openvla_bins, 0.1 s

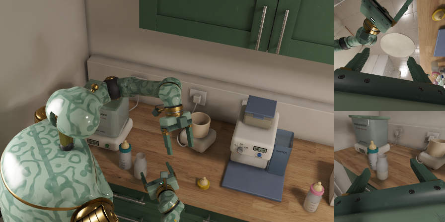R -44 232 1621, -28 -49 83, 93 -36 10, 95. L 49 130 1494, 17 97 16, 77 -24 60, 90. Camera 2249, 4 -78 -62

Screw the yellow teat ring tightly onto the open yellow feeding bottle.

125 128 133 124 121 130 220 140 136 142 138 125 130 201
